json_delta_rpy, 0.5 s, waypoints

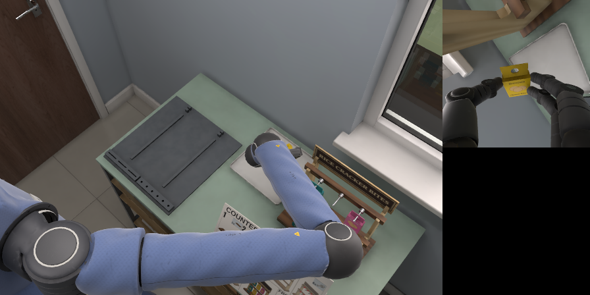R 815 -415 216, 58 -16 -80, -49 72 -50, 48, tips 0 -36 176, 15 35 178, -15 33 178. Base. Camera 18 -694 1620, 43 31 -85, 52 -85 -4

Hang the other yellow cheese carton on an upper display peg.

{"arm": {"position": {"x": -58.6, "y": -34.2, "z": 68.3}, "rotation": {"roll": -19.7, "pitch": 6.8, "yaw": 26.9}, "grip": 0.22, "thumb": {"thumb_x": 0.0, "thumb_y": 8.5, "thumb_z": -1.9}, "index": {"index_x": 0.0, "index_y": -8.7, "index_z": -1.5}, "middle": {"middle_x": 0.0, "middle_y": -5.2, "middle_z": -1.1}}, "base": {"forward": 0.0, "left": -0.1, "turn_left": 0.0}}
